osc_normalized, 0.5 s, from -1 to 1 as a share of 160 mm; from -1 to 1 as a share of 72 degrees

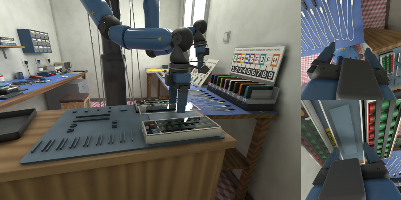R 563 32 916, 0 0 -100, -94 35 0, 79. L 380 360 1007, 13 6 -99, 65 -76 4, 94. Base. Camera 926 -296 1102, -81 48 -33, 51 86 1

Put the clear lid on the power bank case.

[-0.517, 0.178, 0.037, 0.000, -0.002, 0.017, -0.38, 0.000, 0.000, 0.000, 0.000, 0.000, 0.000, -1.00, 0.000, 0.000, 0.000]
